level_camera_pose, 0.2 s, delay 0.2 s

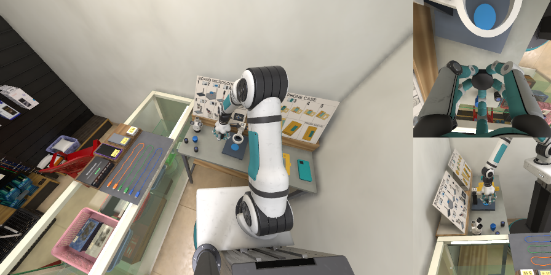R 105 787 561, 0 100 0, -87 0 -49, 37, tips 0 -26 146, 25 -8 146, 15 22 146, -15 21 146, -25 -8 145. Base. Camera 927, 0 82 57, 100 0 0
R526697390500600500413500451037t500500500i500500500m500500500r500500500l500500500 B500500500

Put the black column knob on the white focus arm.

R545682399500600500433500425022t500520489i473510484m484476484r516477484l527508484
